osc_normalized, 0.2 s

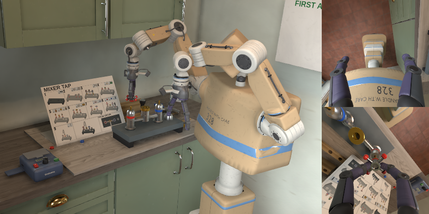R 282 -483 252, 0 0 -100, 56 83 0, 18, tips 0 -17 145, 0 17 145. L 284 -32 307, 0 0 -100, 0 -100 0, 126, tips 0 75 146, 0 -74 147. Base. Camera 994 1107 864, -45 -82 -35, -88 47 6

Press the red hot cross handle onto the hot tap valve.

[0.003, -0.003, -0.024, 0.001, 0.003, -0.012, 0.95, 0.000, 0.000, 0.000, 0.000, 0.000, 0.000, 0.000, 0.000, 0.000, 0.000, 0.000, 0.000, -1.00, 0.000, 0.000, 0.000, 0.000, 0.000, 0.000, 0.000, 0.000, 0.000]
